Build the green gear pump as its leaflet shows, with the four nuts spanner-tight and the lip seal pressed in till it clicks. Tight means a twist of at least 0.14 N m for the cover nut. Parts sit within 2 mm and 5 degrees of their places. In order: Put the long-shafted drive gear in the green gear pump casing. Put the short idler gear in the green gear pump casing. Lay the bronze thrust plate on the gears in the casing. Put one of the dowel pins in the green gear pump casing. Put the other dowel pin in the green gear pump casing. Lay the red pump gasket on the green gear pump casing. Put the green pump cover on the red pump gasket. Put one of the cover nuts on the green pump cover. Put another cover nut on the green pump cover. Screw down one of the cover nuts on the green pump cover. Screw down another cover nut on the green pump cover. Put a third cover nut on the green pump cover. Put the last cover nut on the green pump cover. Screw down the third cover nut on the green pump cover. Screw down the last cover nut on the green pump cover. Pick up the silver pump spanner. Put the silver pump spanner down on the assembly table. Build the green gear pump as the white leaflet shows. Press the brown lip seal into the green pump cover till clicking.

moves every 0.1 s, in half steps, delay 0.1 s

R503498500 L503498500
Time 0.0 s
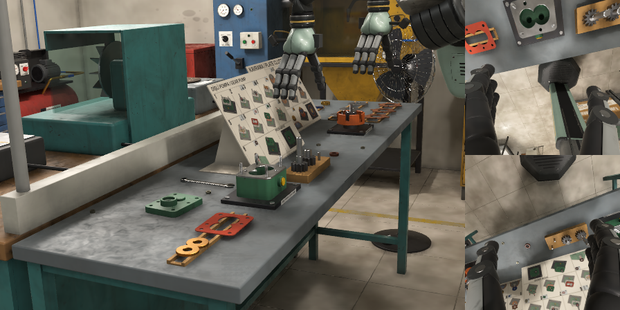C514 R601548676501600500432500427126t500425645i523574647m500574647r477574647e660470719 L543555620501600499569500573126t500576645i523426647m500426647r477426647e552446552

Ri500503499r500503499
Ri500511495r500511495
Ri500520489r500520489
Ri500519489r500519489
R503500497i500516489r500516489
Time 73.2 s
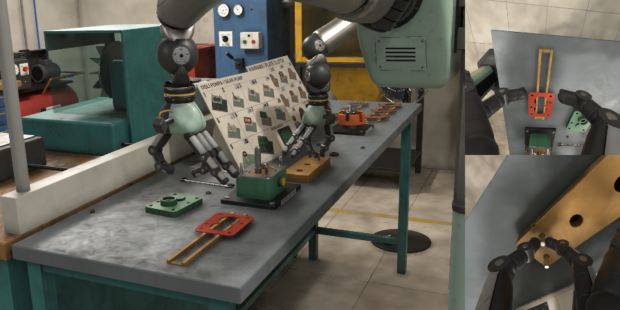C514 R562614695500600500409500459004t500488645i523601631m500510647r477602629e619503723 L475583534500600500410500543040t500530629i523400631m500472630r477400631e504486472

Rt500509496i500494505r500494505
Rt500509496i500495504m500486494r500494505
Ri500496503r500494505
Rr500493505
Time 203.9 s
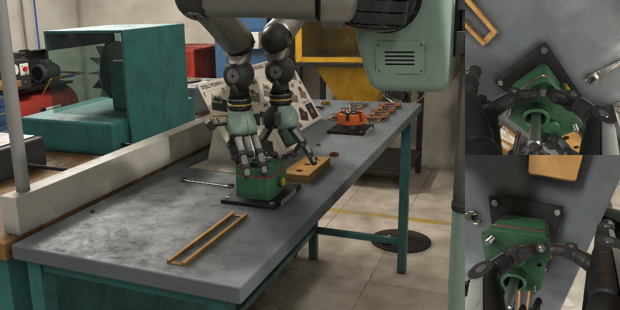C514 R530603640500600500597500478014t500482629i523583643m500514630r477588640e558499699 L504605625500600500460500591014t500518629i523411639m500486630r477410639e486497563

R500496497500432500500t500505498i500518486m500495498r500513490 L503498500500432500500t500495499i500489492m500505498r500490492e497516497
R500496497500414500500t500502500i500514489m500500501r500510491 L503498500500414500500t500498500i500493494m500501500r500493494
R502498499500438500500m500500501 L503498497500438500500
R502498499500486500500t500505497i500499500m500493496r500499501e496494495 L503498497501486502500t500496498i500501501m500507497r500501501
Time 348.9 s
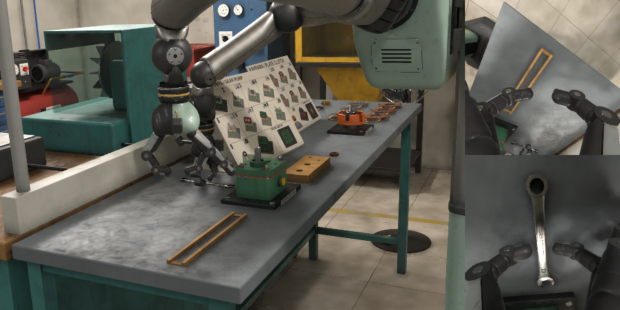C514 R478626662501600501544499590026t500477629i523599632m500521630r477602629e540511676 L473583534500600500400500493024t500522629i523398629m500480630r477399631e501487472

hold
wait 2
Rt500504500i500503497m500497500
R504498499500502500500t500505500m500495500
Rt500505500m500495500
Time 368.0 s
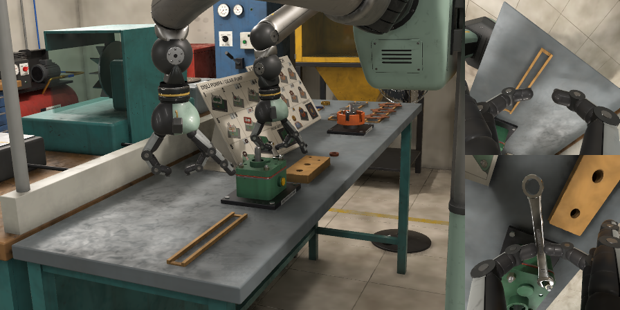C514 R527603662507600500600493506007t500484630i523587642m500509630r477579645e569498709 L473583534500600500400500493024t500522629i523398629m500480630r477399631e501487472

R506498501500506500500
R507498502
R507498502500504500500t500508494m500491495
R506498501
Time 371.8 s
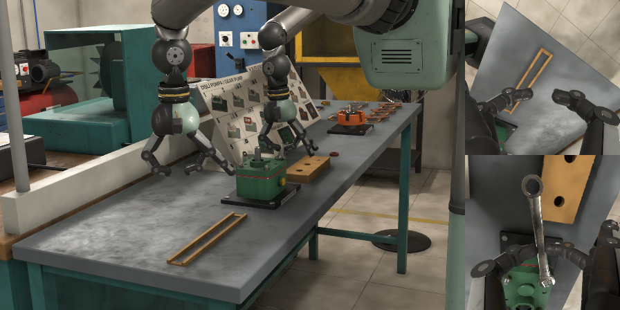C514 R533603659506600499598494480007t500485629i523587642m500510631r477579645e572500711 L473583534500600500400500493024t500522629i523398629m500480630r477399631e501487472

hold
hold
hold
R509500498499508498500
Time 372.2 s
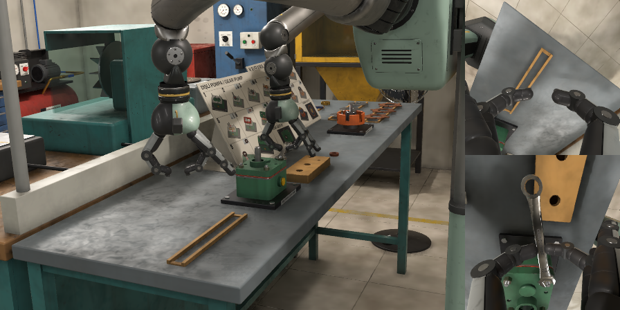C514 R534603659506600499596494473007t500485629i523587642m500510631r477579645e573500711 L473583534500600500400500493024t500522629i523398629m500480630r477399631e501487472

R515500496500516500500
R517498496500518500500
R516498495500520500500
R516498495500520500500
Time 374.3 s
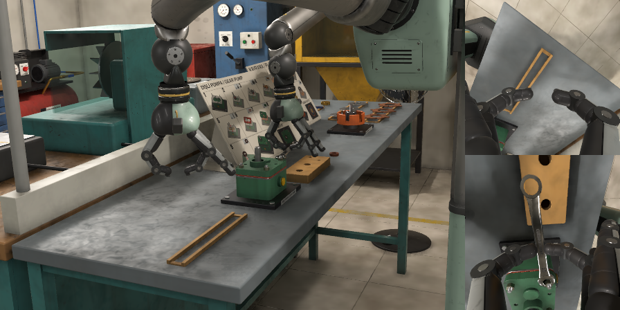C514 R537603661506600497592493460007t500484630i523587642m500509631r477579645e577500713 L473583534500600500400500493024t500522629i523398629m500480630r477399631e501487472

R504498517
R503500510t500508495m500490494
hold
hold
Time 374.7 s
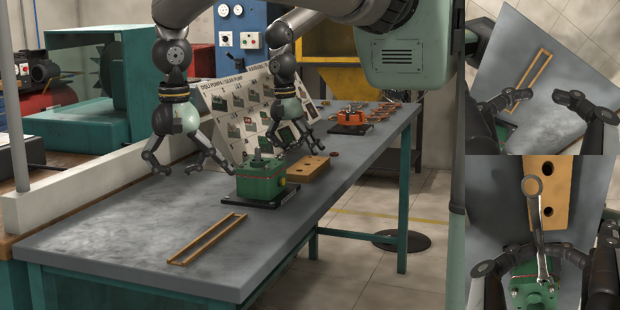C514 R538603664506600497591493460007t500484630i523587642m500509630r477579645e579500714 L473583534500600500400500493024t500522629i523398629m500480630r477399631e501487472

hold
hold
Rm500491495
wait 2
R496470501501494502500
R484446505501488502500e495454497
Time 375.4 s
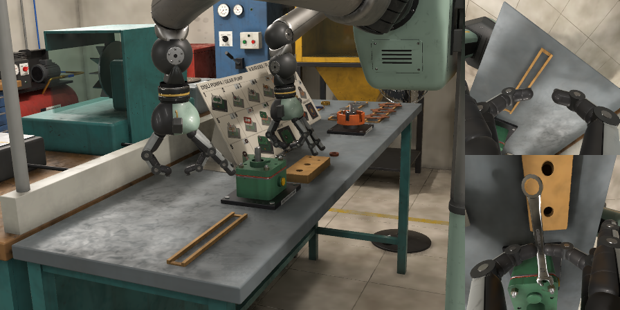C514 R538602664506600497592493460007t500484630i523587642m500509630r477579645e579500714 L473583534500600500400500493024t500522629i523398629m500480630r477399631e501487472

R455458514499470506500e483446488
R426484524500452510500e468466480
R412496531500446510500
R410500532499444511500
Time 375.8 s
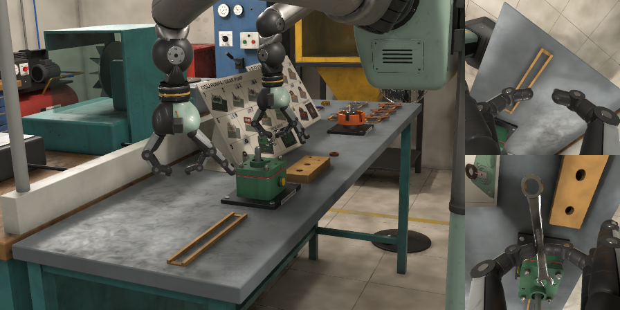C514 R525595668501600499599498486007t500484630i523587642m500509630r477579645e576491712 L473583534500600500400500493024t500522629i523398629m500480630r477399631e501487472

R416506530499446511500e477510488
R426512527498452510500t500509494m500492496
R460528514499472506500
R487538506
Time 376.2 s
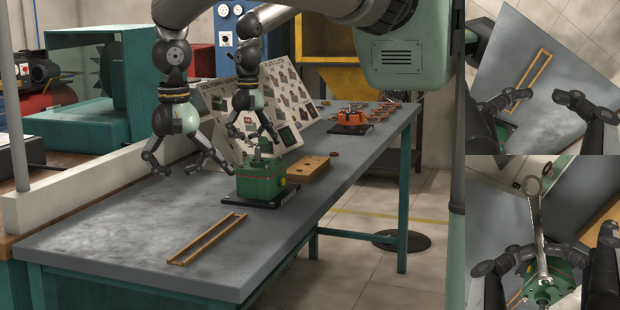C514 R509597673496600497598504521007t500484630i523587642m500509630r477579645e570493709 L473583534500600500400500493024t500522629i523398629m500480630r477399631e501487472

R503528500
R503508500498500501500
hold
Rm500489494
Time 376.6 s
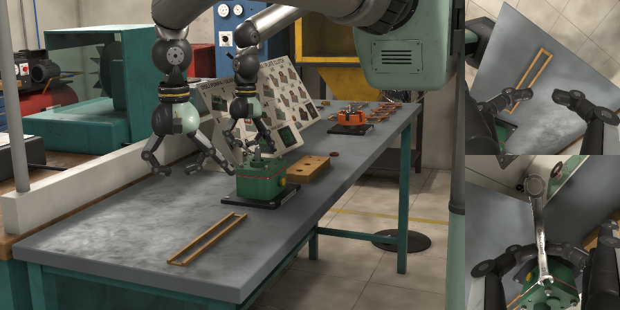C514 R506603674495600496597506525007t500485629i523587642m500510632r477579645e568496708 L473583534500600500400500493024t500522629i523398629m500480630r477399631e501487472

R504498499502500499500
R500496497504500486500
R496494493508502475500
R497494487506502479500
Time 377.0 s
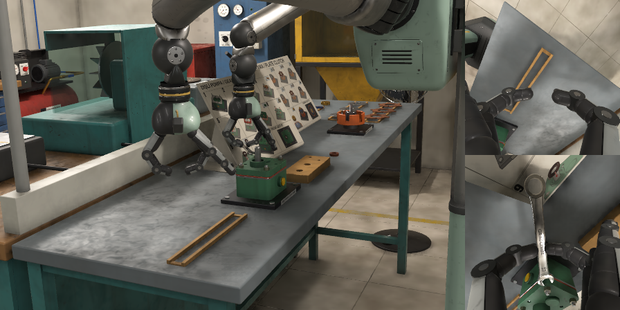C514 R507602673502600498597498525007t500485629i523587642m500510632r477579645e566496706 L473583535500600500400500493024t500522629i523398629m500480630r477399631e501487472

R501496486504502489500
R506498488502500493500
R508500491
R506500492
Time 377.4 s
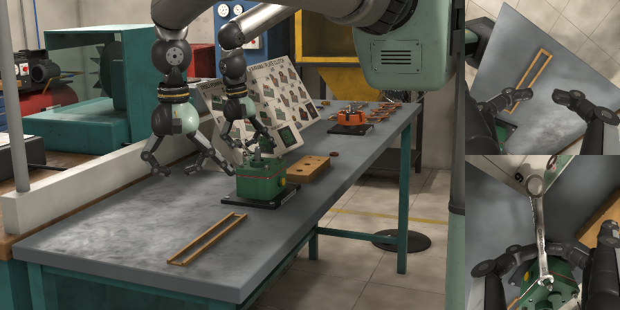C514 R506602671511599501597489524007t500485629i523587642m500510632r477579645e558495700 L473583534500600500400500493024t500522629i523398629m500480630r477399631e501487472

R505500493
R503500495t500506496m500489492
R503500495
hold
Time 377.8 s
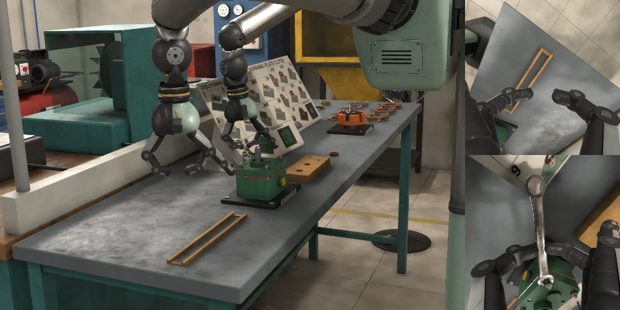C514 R507602669511599501596489524007t500485629i523587642m500510632r477579645e557496699 L473583534500600500400500493024t500522629i523398629m500480630r477399631e501487472

R504498499
R504498499
R503498497
R503498497
R503498500
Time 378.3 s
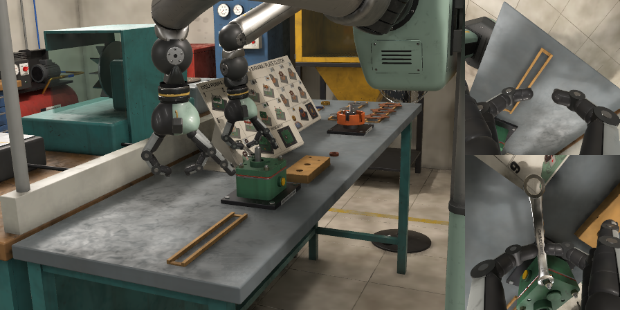C514 R507603668511599501596489524007t500485629i523587642m500510631r477579645e557496699 L473583534500600500400500493024t500522629i523398629m500480630r477399631e501487472

hold
hold
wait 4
R506498501500504500500
R507496502500506500500
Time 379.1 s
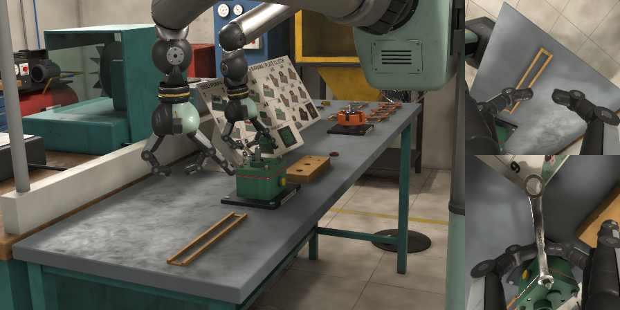C514 R507602668511599501597489524007t500485629i523587642m500510631r477579645e557496699 L473583534500600500400500493024t500522629i523398629m500480630r477399631e501487472

R510496502498506501500
R510498502498506501500
R510498502500510500500
R513498503500512500500
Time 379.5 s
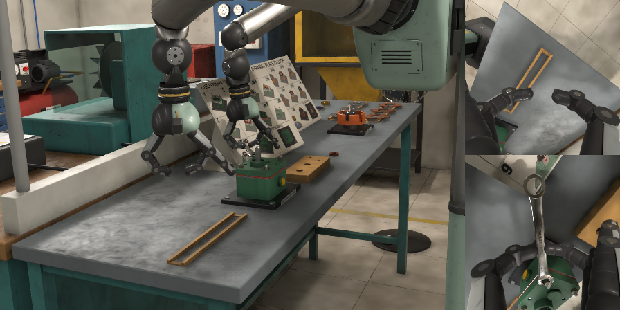C514 R509602669511599500598489519007t500485629i523587642m500510631r477579645e559496700 L473583534500600500400500493024t500522629i523398629m500480630r477399631e501487472

R514498501500514500500
R513498500500514500500
R511498501500510500500
R508500501500508500500
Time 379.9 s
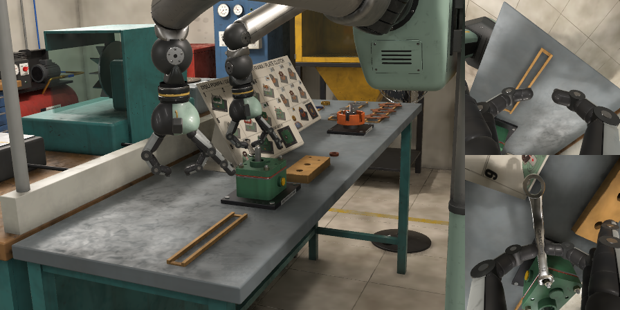C514 R511602669511599499599489509007t500485629i523587642m500510631r477579645e560496702 L473583534500600500400500493024t500522629i523398629m500480630r477399631e501487472

R506500498
hold
R503498497
hold
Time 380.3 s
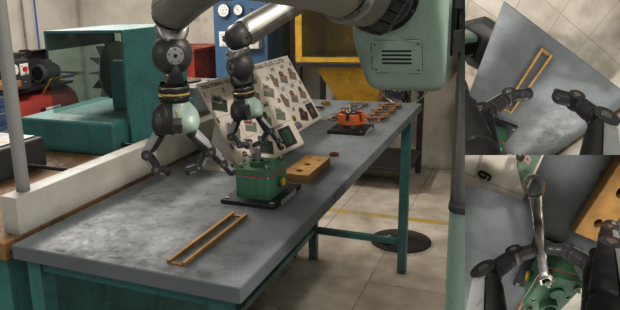C514 R511602669511599499599489506007t500485629i523587642m500510631r477579645e561497703 L473583534500600500400500493024t500522629i523398629m500480630r477399631e501487472

R503498497
R503498497
R503500497
R503500495
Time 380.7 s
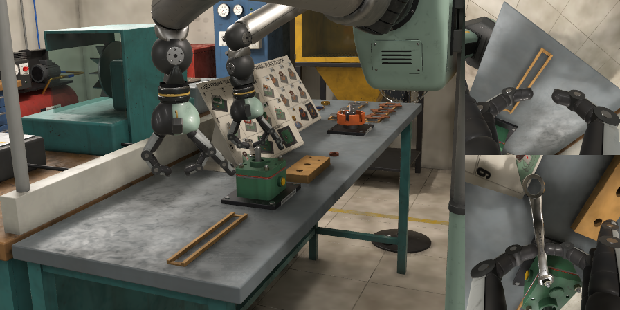C514 R512602668511599499599489507007t500485629i523587642m500510631r477579645e561497702 L473583534500600500400500493024t500522629i523398629m500480630r477399631e501487472

R503498495
R503498495
R503498495
R503498495
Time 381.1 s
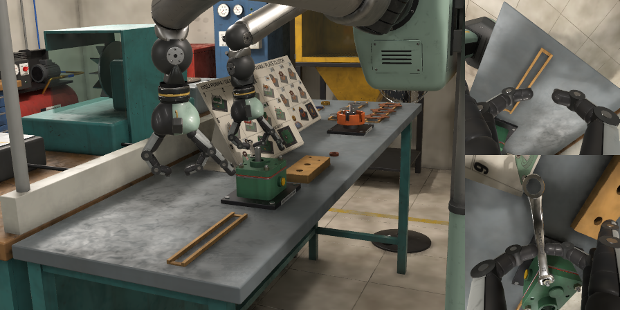C514 R512602667511599499599489507007t500485629i523587642m500510631r477579645e561497702 L473583534500600500400500493024t500522629i523398629m500480630r477399631e501487472

R503498497
hold
R503498500
hold
R503498500500504500500
R510498500500512500500
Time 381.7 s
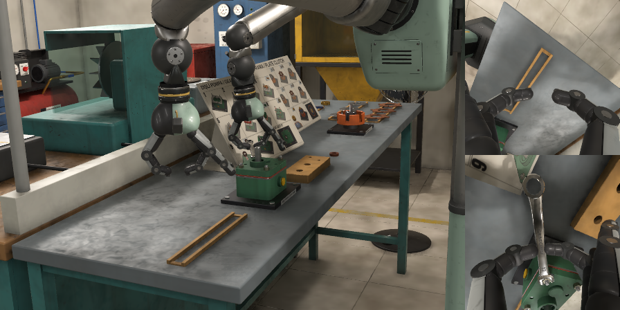C514 R512602667511599499599489507007t500485629i523587642m500510631r477579645e561497702 L473583534500600500400500493024t500522629i523398629m500480630r477399631e501487472

R516498500500518500500
R518498500500522500500
R520498499500524500500
R520498499500524500500
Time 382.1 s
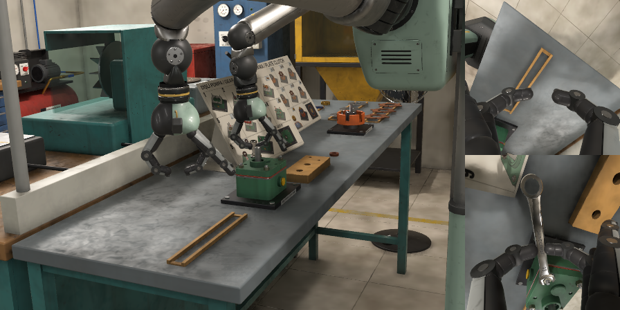C514 R514602667511599498599489495007t500485629i523587642m500510631r477579645e563498704 L473583534500600500400500493024t500522629i523398629m500480630r477399631e501487472

R522498498500522500500t500508496m500492496
R513500500m500496499
R506500501500504500500t500499502i500516488m500503504r500523484
R501500502t500502502m500501504
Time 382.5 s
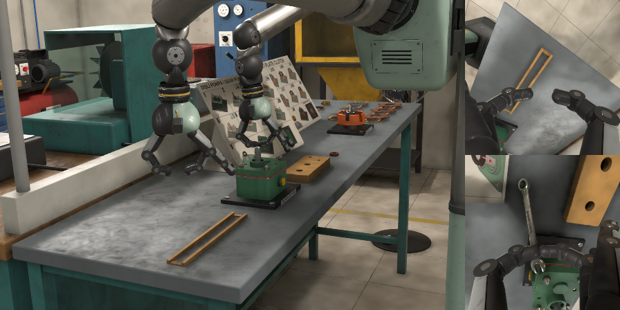C514 R517602666510599496598489481000t500489627i523587642m500503627r477579645e565499706 L473583534500600500400500493024t500522629i523398629m500480630r477399631e501487472

Rt500504501
Rt500505500
Rt500502499m500498499r500502498
Rt500502498i500500499m500496498r500499502
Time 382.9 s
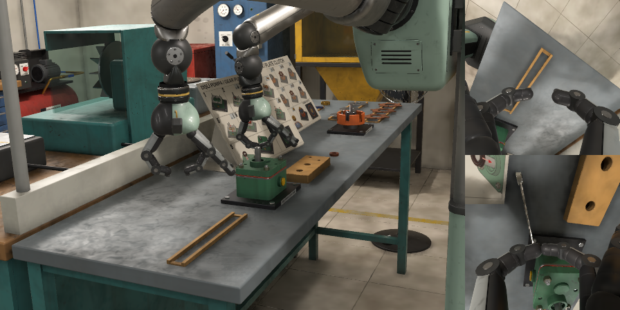C514 R517602666511599496597489480000t500490630i523600631m500505631r477601630e565499706 L473583534500600500400500493024t500522629i523398629m500480630r477399631e501487472

R499508506499500498500t500500498m500498498
R494520512498498494500t500496499i500502498m500505499r500500501
R493530516497496490500t500492500i500502498m500511500r500501499
R493530516497496490500t500492500i500505495m500512501
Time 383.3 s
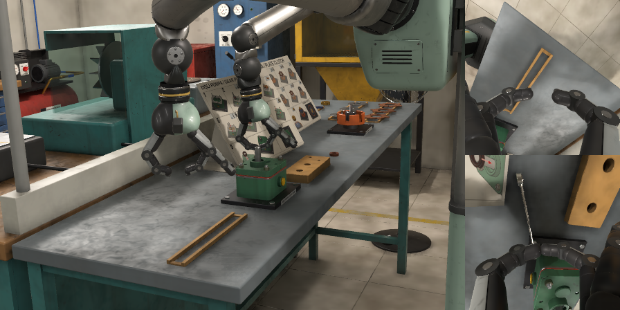C514 R516605667513599495597487481000t500489629i523598634m500505630r477601631e564500705 L473583534500600500400500493024t500522629i523398629m500480630r477399631e501487472

R494528515496498493500i500503498r500502498
R494528515496498493500m500504500
R497530513498498494500i500504496
R499530506500498497500i500503497
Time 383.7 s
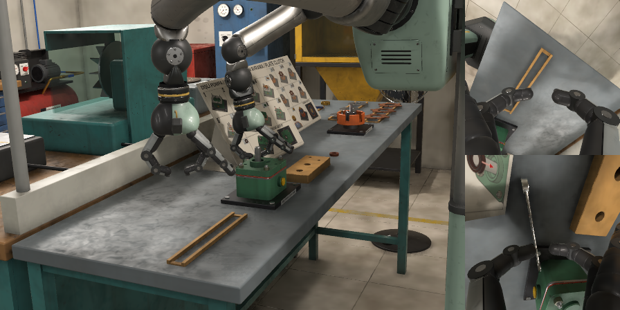C514 R514611671520598493596479484017t500482629i523599632m500517631r477600631e560504702 L473583534500600500400500493024t500522629i523398629m500480630r477399631e501487472

R501530504r500503497
R501530502500500500500
R503530500
R503530500
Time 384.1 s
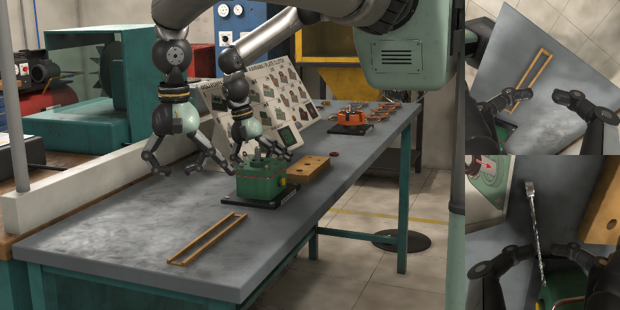C514 R514618671522597493596477484018t500481629i523602629m500517630r477600631e557509699 L473583534500600500400500493024t500522629i523398629m500480630r477399631e501487472

R504520502
hold
hold
hold
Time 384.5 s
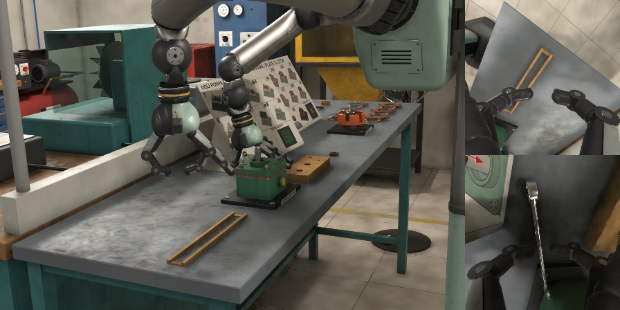C514 R514623672522597493596477484018t500481629i523602629m500517630r477600631e557511698 L473583534500600500400500493024t500522629i523398629m500480630r477399631e501487472

R500500500t500501500m500499500r500502498
Rt500504500m500496500
Rt500505500m500495500
Rm500495500
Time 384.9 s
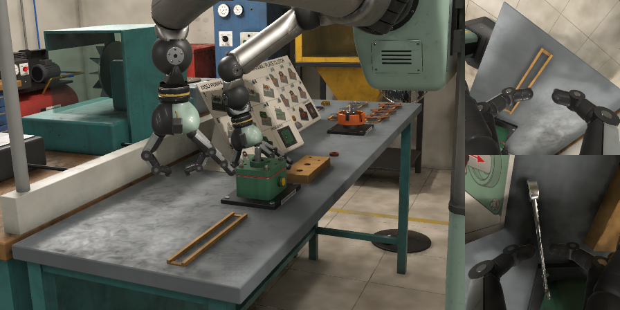C514 R514623672522597493596477484016t500482629i523602629m500516630r477600632e557512698 L473583534500600500400500493024t500522629i523398629m500480630r477399631e501487472

R503498500t500504500m500495500
Rt500503500m500495500
Rt500504500m500495500
Rt500504500m500495500
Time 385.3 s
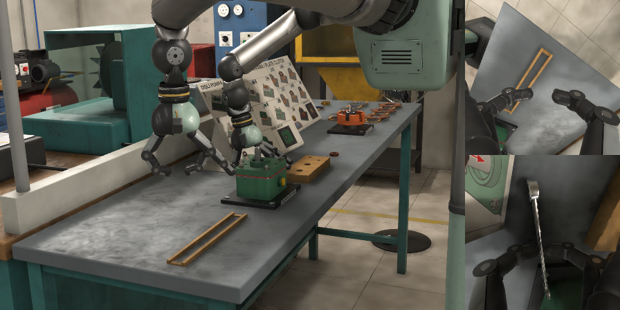C514 R514623672522597493596477484004t500487629i523602629m500509631r477599632e557511698 L473583534500600500400500493024t500522629i523398629m500480630r477399631e501487472

Rt500499500m500498500
Rt500501499i500499501m500497498
Rt500503497i500495504m500494496r500499500
Rt500505497i500494505m500493495r500496503
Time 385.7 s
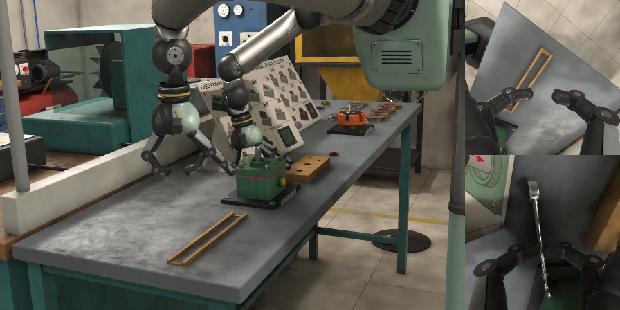C514 R514623672522597493596477484002t500488629i523602630m500507631r477599632e557511698 L473583534500600500400500493024t500522629i523398629m500480630r477399631e501487472

R503498500t500504497i500494505r500494505
R503490500t500505497i500494505m500493496r500496503
R503482500i500493505m500493497r500497502
R503472500i500493504
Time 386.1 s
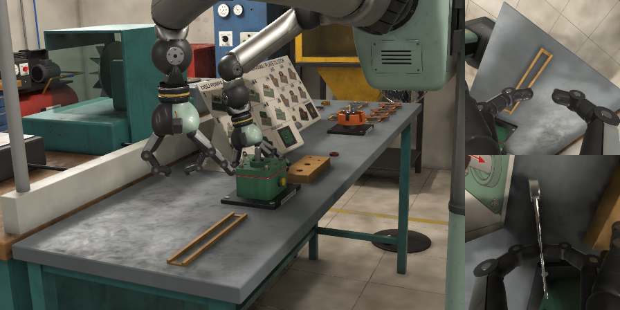C514 R514622672522597493596478484000t500489628i523594636m500506630r477591638e557511698 L473583534500600500400500493024t500522629i523398629m500480630r477399631e501487472

R503460500i500493504r500497502
R503446500i500493504r500497502
R501438502i500493504r500497502e502460506
R500434500500498500500i500493504e497444500
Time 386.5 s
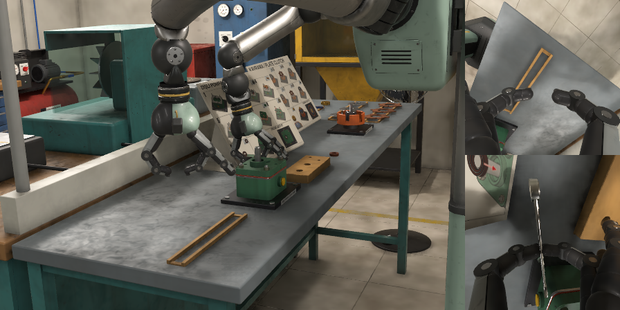C514 R514612672521597493596478484000t500489629i523586641m500506630r477588641e558506700 L473583534500600500400500493024t500522629i523398629m500480630r477399631e501487472

R495432497500494500500i500493503e493440495
R482440491501482502500
R470456486501468502500
R455478480501456504500
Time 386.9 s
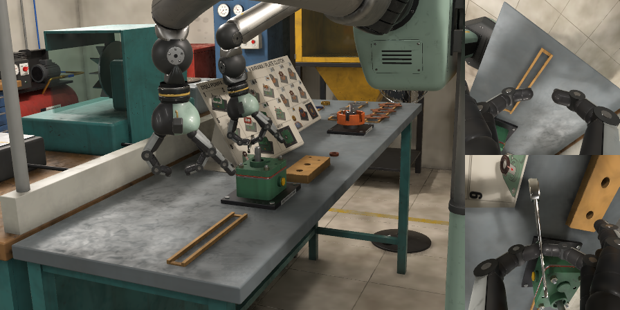C514 R512601671521598495597479491000t500489629i523578645m500506630r477587641e557495699 L473583534500600500400500493024t500522629i523398629m500480630r477399631e501487472

R447502476501448504500
R444514476501446504500
R444518476502446506500
R444518476501444507500
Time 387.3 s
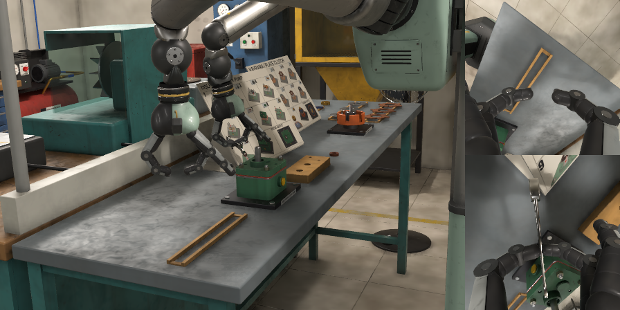C514 R499600665518598504593482531000t500489629i523577645m500506630r477587641e548493689 L473583534500600500400500493024t500522629i523398629m500480630r477399631e501487472

R447518476501444507500
R448518478501446507500
R445520477498446507500
R448520478498448507500e477524456
